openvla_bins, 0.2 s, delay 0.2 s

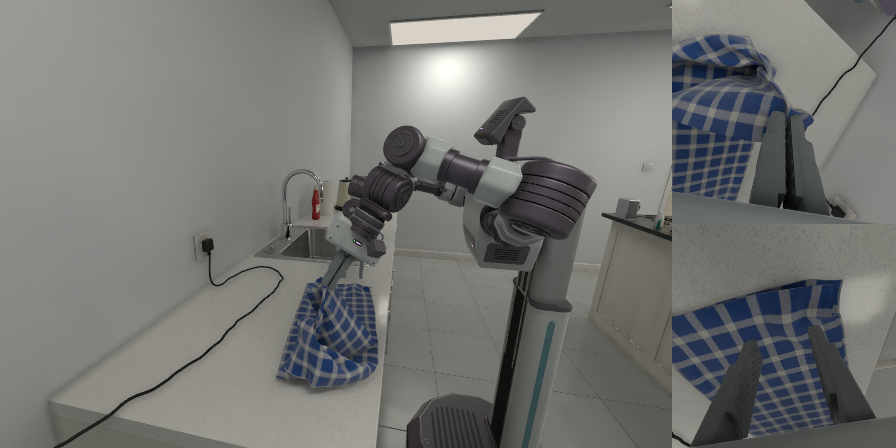R 56 180 1005, -3 100 5, 100 3 -9, 43. L -22 126 585, -52 85 11, -85 -51 -15, 3. Camera 1387, 1 -97 -26

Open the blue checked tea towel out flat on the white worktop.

131 137 132 128 133 129 99 128 128 128 128 128 128 12
